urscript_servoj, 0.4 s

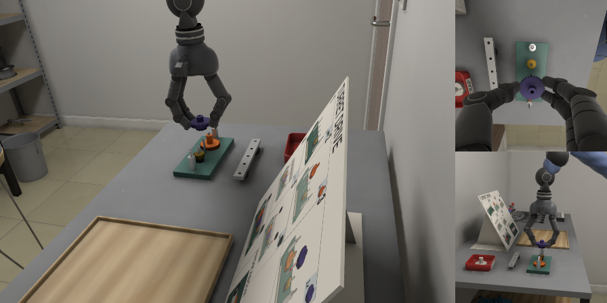R joints 124 16 -117 102 -67 28 15, 735 13 928, 0 0 -100, -94 35 0, 38, tips 0 -31 176, 15 29 178, -15 30 178. Torso joints 504. Base. Camera 795 -805 1282, -1 88 -48, 100 -4 -8
servoj([2.1684, 0.2787, -2.0361, 1.7844, -1.1763, 0.4934, 0.2590])
rq_move(191)
set_thumb([0.000, -0.031, 0.176])
set_index([0.015, 0.029, 0.178])
set_middle([-0.015, 0.030, 0.178])
set_torso([0.504])
set_base([0.000, 0.000, 0.0000])

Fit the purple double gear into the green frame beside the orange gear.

servoj([2.1587, 0.2794, -2.0395, 1.7837, -1.1721, 0.4828, 0.2578])
rq_move(215)
set_thumb([0.000, -0.022, 0.174])
set_index([0.015, 0.022, 0.176])
set_middle([-0.015, 0.022, 0.176])
